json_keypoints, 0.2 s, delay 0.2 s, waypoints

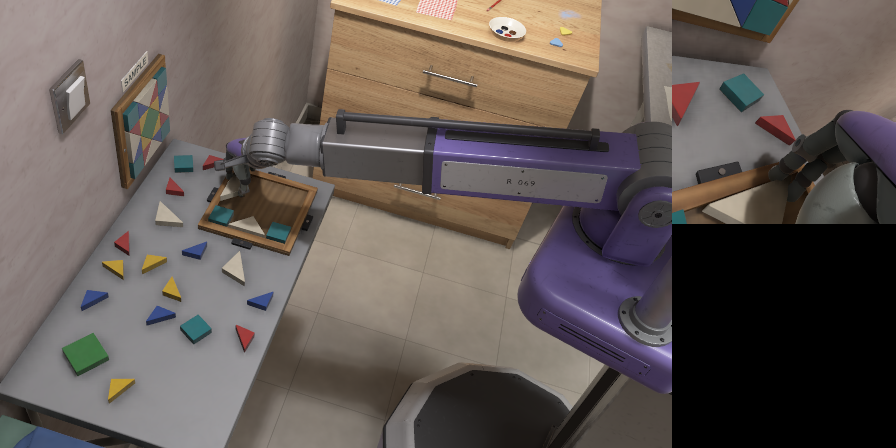R 739 169 46, 2 2 -100, 81 -58 1, 35, tips 15 20 122, 25 73 123, 6 67 123, -8 29 64, -17 31 57. Base. Camera 115 1016 1071, 29 -62 -73, -84 -53 12
{"arm": {"points": [735.6, 167.4, 165.5, 716.2, 185.3, 45.3, 760.9, 153.5, 45.9], "thumb": [14.6, 19.7, 121.7], "index": [24.6, 72.6, 123.1], "middle": [5.7, 66.5, 122.7], "ring": [-7.6, 28.7, 64.2], "little": [-16.9, 31.2, 56.7]}, "base": [0.0, 0.0, 0.000]}

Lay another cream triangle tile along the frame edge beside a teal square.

{"arm": {"points": [736.1, 167.6, 155.4, 722.0, 181.8, 35.4, 754.9, 158.4, 35.5], "thumb": [15.4, 32.8, 119.2], "index": [22.3, 62.5, 121.7], "middle": [6.5, 64.2, 122.1], "ring": [-8.0, 28.2, 64.3], "little": [-16.5, 31.2, 57.4]}, "base": [0.1, 0.1, 0.000]}
